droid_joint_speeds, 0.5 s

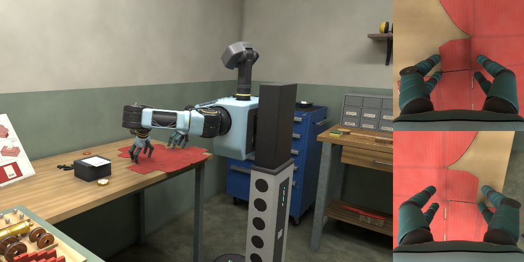R joints 95 45 -104 101 -99 59 -33, 549 -137 29, 32 20 -93, 6 -98 -19, 80, tips 19 -48 131, 19 48 131, -19 47 131, -19 -48 131. L joints 97 44 -108 100 -97 57 -34, 550 140 28, 32 -19 -93, -7 -98 18, 63, tips 19 40 131, 19 -40 131, -19 -41 130, -19 40 131. Torso joints 595. Base. Camera -563 1151 508, 58 -78 -22, -80 -60 2

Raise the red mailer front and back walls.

[0.08, -0.01, 0.16, -0.13, 0.35, 0.18, -0.16, 0.29, 0.000, 0.000, 0.000, 0.000, 0.000, 0.000, 0.000, 0.002, 0.002, 0.000, 0.000, 0.000, 0.19, 0.06, 0.06, 0.28, 0.07, 0.21, 0.57, 0.44, 0.000, 0.000, 0.000, 0.000, 0.000, 0.000, 0.000, 0.004, 0.000, 0.000, 0.000, 0.000, 0.001, 0.000, 0.000, 0.000]
